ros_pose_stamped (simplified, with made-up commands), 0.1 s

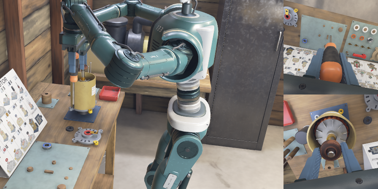R 481 -202 263, -1 -1 -100, 0 100 -1, 39. L 383 299 458, 1 0 -100, 1 100 0, 29. Base. Camera 65 1407 921, 7 -90 -43, -99 -11 7
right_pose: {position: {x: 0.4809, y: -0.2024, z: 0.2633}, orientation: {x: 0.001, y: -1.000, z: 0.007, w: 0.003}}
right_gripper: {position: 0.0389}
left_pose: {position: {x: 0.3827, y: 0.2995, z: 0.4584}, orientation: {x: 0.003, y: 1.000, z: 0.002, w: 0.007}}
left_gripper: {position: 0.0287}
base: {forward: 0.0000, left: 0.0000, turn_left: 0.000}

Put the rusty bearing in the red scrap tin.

right_pose: {position: {x: 0.4757, y: -0.2110, z: 0.3143}, orientation: {x: 0.001, y: -1.000, z: 0.007, w: 0.004}}
right_gripper: {position: 0.0000}
left_pose: {position: {x: 0.3828, y: 0.2992, z: 0.4584}, orientation: {x: 0.003, y: 1.000, z: 0.002, w: 0.008}}
left_gripper: {position: 0.0007}
